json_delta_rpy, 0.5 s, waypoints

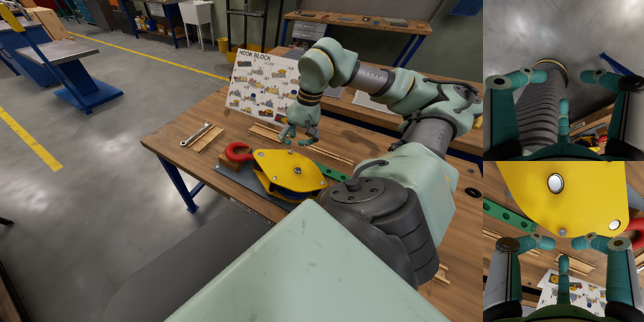R 297 -426 981, 0 0 -100, 94 34 0, 28, tips 0 -22 133, 19 11 133, -18 11 133. L 415 409 1055, 0 0 -100, 100 9 0, 57, tips 0 36 138, 32 -18 138, -32 -18 138. Base. Head -37 50. Camera 85 -47 1353, 51 -39 -77, -60 -80 0

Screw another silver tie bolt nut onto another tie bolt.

{"right": {"position": {"x": -1.8, "y": 2.7, "z": 0.9}, "rotation": {"roll": -0.1, "pitch": 0.0, "yaw": 0.0}, "grip": 0.20, "thumb": {"thumb_x": 0.0, "thumb_y": 0.1, "thumb_z": 0.0}, "index": {"index_x": 0.1, "index_y": 0.1, "index_z": -0.1}, "middle": {"middle_x": -0.1, "middle_y": 0.0, "middle_z": -0.1}}, "left": {"position": {"x": -1.0, "y": 2.4, "z": -0.6}, "rotation": {"roll": -0.1, "pitch": 0.0, "yaw": 0.0}, "thumb": {"thumb_x": 0.0, "thumb_y": 0.0, "thumb_z": 0.1}, "index": {"index_x": 0.0, "index_y": -0.1, "index_z": 0.1}, "middle": {"middle_x": -0.6, "middle_y": 0.1, "middle_z": 0.2}}, "base": {"forward": 6.8, "left": -10.4, "turn_left": 2.5}, "head": {"pan": 0.1, "tilt": 0.0}}
